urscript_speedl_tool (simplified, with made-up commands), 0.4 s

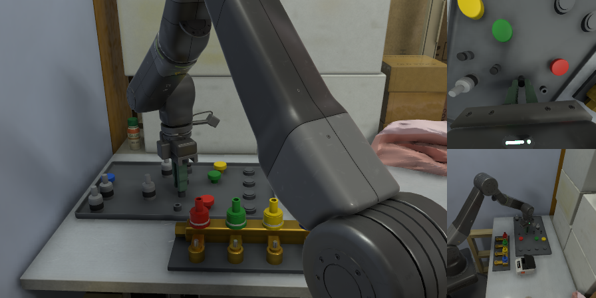R -106 442 833, 0 100 0, 48 0 -88, 14. Base. Camera 1228, 0 39 92, 100 1 0

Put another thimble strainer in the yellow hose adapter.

speedl(in_tool([0.001, -0.001, -0.059, 0.00, 0.00, 0.00]), a=5)
rq_move(231)
set_base([0.000, 0.000, 0.000])
